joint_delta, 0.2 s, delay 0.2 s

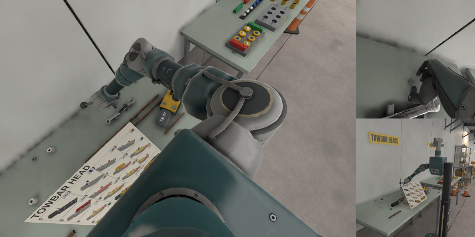R joints 71 13 -120 60 -136 56 -70, 640 -81 20, -1 -1 -100, 86 -51 -1, 19, tips 17 23 107, 17 70 108, 6 44 74, -10 40 66, -22 39 59. Torso joints 888. Base. Head -49 69. Camera 92 -45 733, 23 -27 -93, -76 -65 0

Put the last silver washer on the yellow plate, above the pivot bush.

R473481498448497475493499t500500500i500500500m500500500r500500500l500500500 B500500500 E500500
